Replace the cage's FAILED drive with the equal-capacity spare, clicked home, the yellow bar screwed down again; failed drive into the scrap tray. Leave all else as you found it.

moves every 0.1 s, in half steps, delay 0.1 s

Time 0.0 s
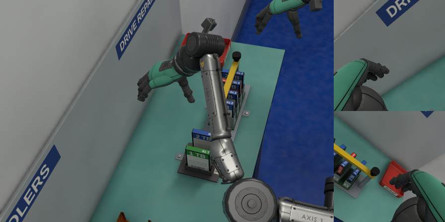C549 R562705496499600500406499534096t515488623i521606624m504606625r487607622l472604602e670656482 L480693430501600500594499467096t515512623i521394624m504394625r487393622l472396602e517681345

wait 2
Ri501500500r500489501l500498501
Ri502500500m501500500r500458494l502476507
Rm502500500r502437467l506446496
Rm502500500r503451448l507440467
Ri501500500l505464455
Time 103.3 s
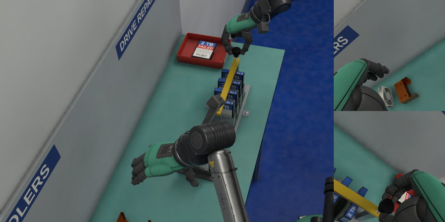C549 R531719496500600500406500535020t515529624i524564626m505564625r490542556l478542551e638679506 L479693371501600500594499467096t515512623i521394624m504394625r487393622l472396602e524690294

R502502500
R502506500
R502510500
R502512500
R502514500
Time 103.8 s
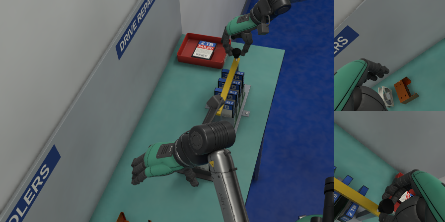C549 R531721497500600500406500535020t515529624i524564626m505564625r490542556l478542551e638679506 L479693371501600500594499467096t515512623i521394624m504394625r487393622l472396602e524690294

R502512498
R500510498
R500506500
hold
hold
R500502500500544498500
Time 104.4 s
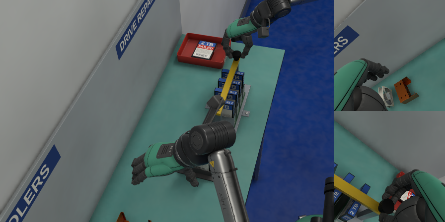C549 R532723497500600500406499535020t515529624i524564625m505563625r490542556l478542551e638680506 L479693371501600500594499467096t515512623i521394624m504394625r487393622l472396602e524690294

R500502500498588498500
R500502500500610498500e423408485
R500500500502612498500
R500500500502614498500
R500500502502616500500
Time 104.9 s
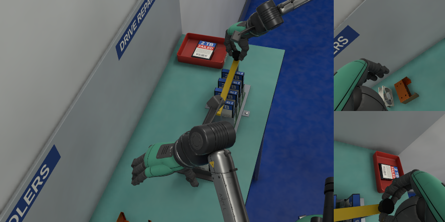C549 R532723496500600500460500592019t515529624i524564625m505563625r490542556l478542551e619659501 L479693371501600500594499467096t515512623i521394624m504394625r487393622l472396602e524690294

R500498502502616500500e394462459
R500498502502616498500
R500498502500616500500
R502498502500610500500t502514497i498492498m501494498r500501500
R502498502500572500500t501505499i499497499m500498499
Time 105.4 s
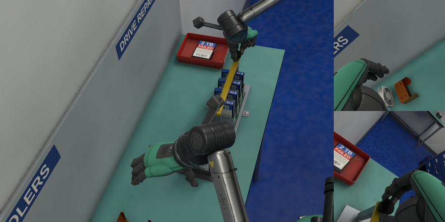C549 R531723496500600500559500580020t514529624i524564625m505563625r490542556l478542551e595654491 L479694371501600500594499467096t515512623i521394624m504394625r487393622l472396602e524689294

R502498502500530500500t501500500i500501500m500501500r500499500
Rt501499500i500502500r500499500
R502498500t501499500i500502500m500502500
Rt501499500i500503500m500503500
Rt501496500i500505500m500506500r500500501l500500501
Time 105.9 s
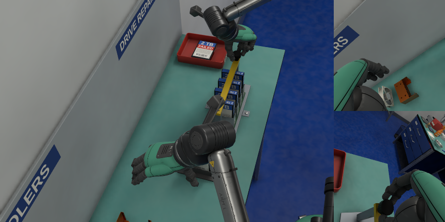C549 R532723496500600500576500565024t514525625i524565625m506564625r490542556l478542551e593655490 L479693371501600500594499467096t515512623i521394624m504394625r487393622l472396602e524689294

Rt501494500i500506500m500507500r500500503l500498504
Rt500496500r500499503l500499503
Rt500499500r500499506l501498505
R500498500500494500500r500499505l500500503
R500500500500460500500m501500500r500500504l500500503
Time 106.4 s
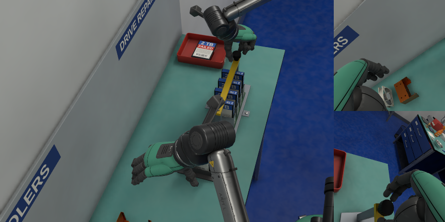C549 R531723496500600500576500565036t515521625i524572625m506573626r490540562l478540556e593655490 L479693371501600500594499467096t515512623i521394624m504394625r487393622l472396602e524689294

R500500500500420500500r500500502e549496522
R502500500498396500500r500500502l501500501
R502498500498390500500r500500502l501500501
R502498498498390502500
R500500498498392502500l500499501
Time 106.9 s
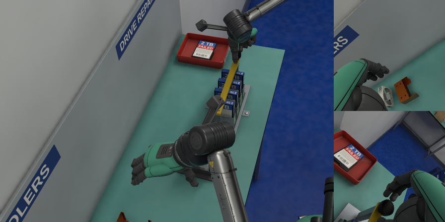C549 R531723497501600500517500598036t515521625i524572625m507573626r490540565l479540558e606655496 L479693371501600500594499467096t515512623i521394624m504394625r487393622l472396602e524690294

R500500498500392502500
R500500500500390500500
R502500500498390500500
R502500500498392500500
R500502500498394502500
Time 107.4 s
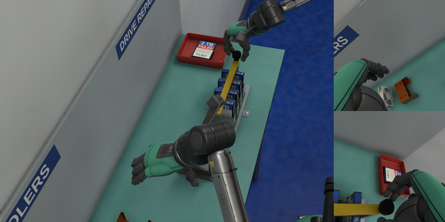C549 R531723496501600500427501568036t515521625i524572625m507573626r490540566l478539559e631670505 L479693371501600500594499467096t515512623i521394624m504394625r487393622l472396602e524690294

R500502502498394502500
R502500502498396502500
R502500502498398502500
R500500502498400500500e469474502
R500498502498398500500
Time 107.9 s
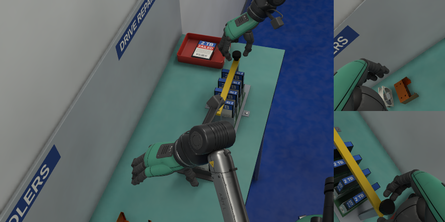C549 R532723496500600500404500472036t515521625i524572625m507573626r490540566l478539559e636679506 L479693371501600500594499467096t515512623i521394624m504394625r487393622l472396602e524690294

R500500500498394500500t500506500i500495500m500494500
R500498500498392502500
R498498500498414502500t500506500i500495500m500494500
R498498498498454502500t500505500i500495500m500494500
Rt500505500i500495500m500494500
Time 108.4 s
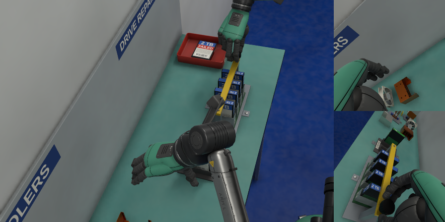C549 R531723496500600500453500412025t515527625i524567625m507567626r490540566l478539559e621671505 L479693371501600500594499467096t515512623i521394624m504394625r487393622l472396602e524690294

Rt500500499i500495500m500499500
Rt500503499i499499500m500497499
Rt501510498i499497499m499494498r500500499
R500500500502508500500t501517496i499494498m499491497r500500497l501500497
R502500502502544498500t502520494i499492497m499490496
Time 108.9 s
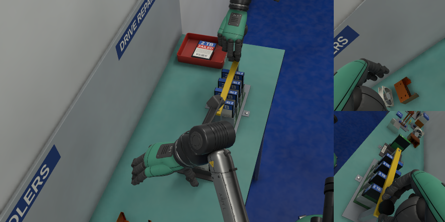C549 R531723496500600499459499409021t515527625i524563626m506564626r490540566l478539559e619670505 L479693371501600500594499467096t515512623i521394624m504394625r487393622l472396602e524690294

R502500502502584498500t501517495i499493498m500492496r500500497
R502500500502604500500t501514496i499494498r500500497l501501498
R502500500502606502500t501516496i498492498m500490496r500500497l501501498
R500500500500604502500t502517495i498491497m500489496r500500497l500500498
R500500500500602500500r500500497l500500498
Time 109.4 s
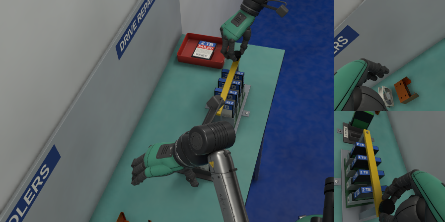C549 R532723496501600500407501464019t514529624i524564625m506564626r490540561l479540555e637679506 L479693371501600500594499467096t515512623i521394624m504394625r487393622l472396602e524690294

R500500500502602500500l500500498
R500500500502604500500m499489496r500501498l500501498e492488500
R500498500502608498500
R502498500502610498500
R502498500502610500500r499501499l500501499
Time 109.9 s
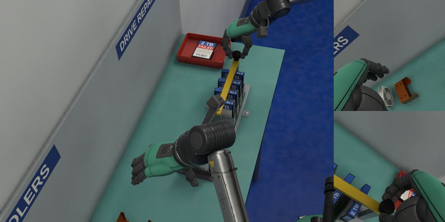C549 R531723496501600499411501545019t515529624i524564625m506564626r490541558l479541552e637676505 L479693371501600500594499467096t515512623i521394624m504394625r487393622l472396602e524689294

R502498500502610500500e411414475
R502498502502610500500
R502498502502612500500r500501499
R502498500500612500500
R502498500500610498500
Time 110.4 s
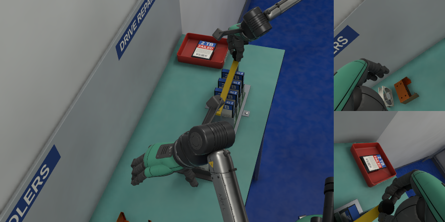C549 R531723496500600500489500599019t516528625i524563625m506563626r490542557l478542551e613656498 L479694371501600500594499467096t515512623i521394624m504394625r487393622l472396602e524690294

R502498500500610498500
R502498500502610500500
R502498500502610500500
R502498500502608500500t500517495i499492498m500491497r500501499
R502498500500582500500t500508498i499496499m500496498e467524494
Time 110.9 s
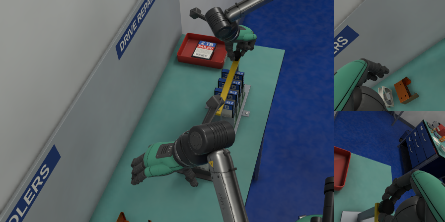C549 R531723496500600500578500563019t516528625i524563625m506563626r490542556l478542551e592654489 L479693371501600500594499467096t515512623i521394624m504394625r487393622l472396602e524690294

R502498500500538500500t501500500i500501500m500500499r500499500
Rt501499500m500501500r500499500
R502498500500500500500t501499500i500502500m500501500
R502498500t501499500i500502500m500502500
Rt500497500i500503500m500503500
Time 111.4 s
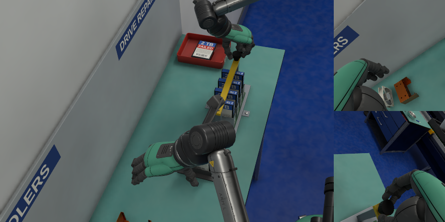C549 R531723496500600500595500531024t515526625i524565625m506565626r490542556l478542551e588657488 L479693371501600500594499467096t515512623i521394624m504394625r487393622l472396602e524690294

Rt500494500i500506500m500507500r500500503l500499501
Rt500495500i500506500r500499503l501498505
Rt500498499r500499507l500499504
Rl500499503
Rt500501500r500500503l500500502
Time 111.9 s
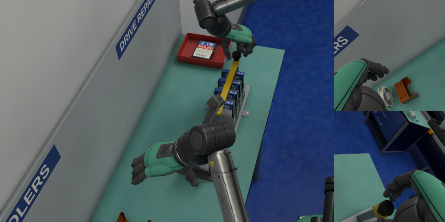C549 R532723496500600500595500531036t515520625i524572625m506572626r490541560l478540555e588657488 L479693371501600500594499467096t515512623i521394624m504394625r487393622l472396602e524690294

Rr500500502
R500500500500472500500r500500502l500500502
R500500500500428500500r500500502
R500498500500396500500l500500502
R502498498498386502500
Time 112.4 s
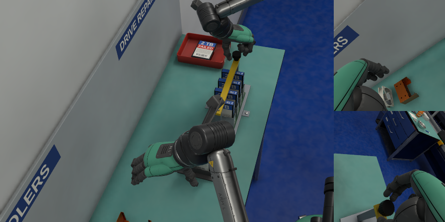C549 R531723497500600500580500560036t515521625i524572625m506572626r490541565l478540558e593654490 L479694371501600500594499467096t515512623i521394624m504394625r487393622l472396602e524690294

R502498498498386500500l501500501
R500500500500386500500e586508539
R500500500500386500500
R500500500498386500500l500499501
R502500498498386500500
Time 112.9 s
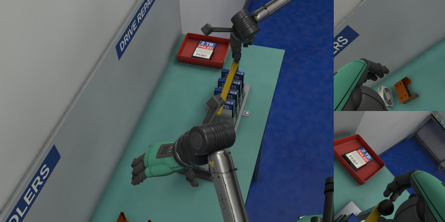C549 R531723496501600500488500599036t515521625i524572625m506572626r490541565l479540559e616657499 L479693371501600500594499467096t515512623i521394624m504394625r487393622l472396602e524690294

R502500498498386502500
R500500500498388502500
R500500502498390502500
R500502502498394502500
R502502502498398502500
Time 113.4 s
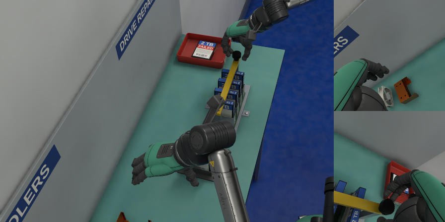C549 R531723496501600500414501551036t515521625i524572625m506572626r490541566l478539560e635674505 L479693371501600500594499467096t515512623i521394624m504394625r487393622l472396602e524690294

R502500502498400500500
R502500502498402500500
R500500502498400500500e467472502
R500500502498398500500
R500498502498394502500
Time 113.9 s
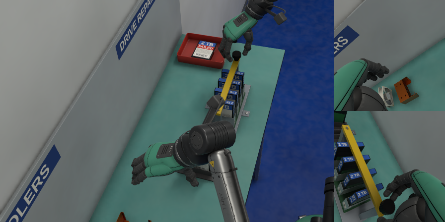C549 R532723496501600500411501455036t515521625i524572625m506572626r490541566l478539560e633676506 L479693371501600500594499467096t515512623i521394624m504394625r487393622l472396602e524690294

R500496502498390502500
R500498500498386502500
R498500498498384502500
R498500498498384500500
R500500500500384500500
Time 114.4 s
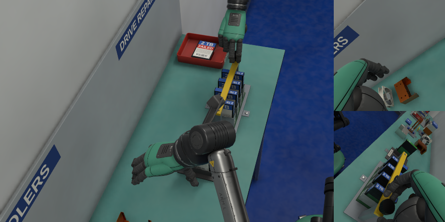C549 R531723497500600500490500400036t515521625i524572625m506572626r490541566l478539560e607668502 L479693371501600500594499467096t515512623i521394624m504394625r487393622l472396602e524690294

R500500500500384500500
R502500500500386498500
R502498500500386498500t500502500i500499500m500497499
R502498500502384498500t500505500i500495500m500494499e450476462
R500498500502388500500t500505500e470464466
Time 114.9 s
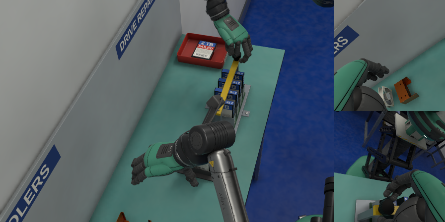C549 R531723496500600499574499433035t515522625i524572625m506572626r490541566l478539560e590667495 L479693371501600500594499467096t515512623i521394624m504394625r487393622l472396602e524690294

R502496500502422498500t500505500i500495500m500495500
R502498502502466498500t500505500i500495500m500496500
Rt499500500i500495500m500496500
Ri500495500m500496500
R502500500500504500500t500505499i499499500m500499500
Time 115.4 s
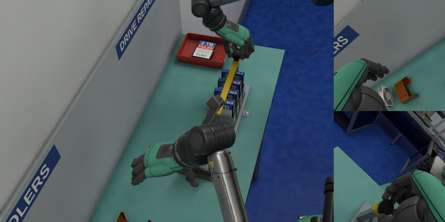C549 R531723496500600500598500482023t515526625i524564626m506564625r490541566l478539560e586663490 L479693371501600500594499467096t515512623i521394624m504394625r487393622l472396602e524690294

R500500500500538500500t501513497i499497499m500497499r500500499l501501498
R500500502502580500500t502519495i499494498m500494497r500500497
R502500502502606500500t503519494i499493497m500493496l501500497
R504500501502614500500i499491497m499491496r500500497l501500497
R504500501500616500500t503518495r500500497e565500535
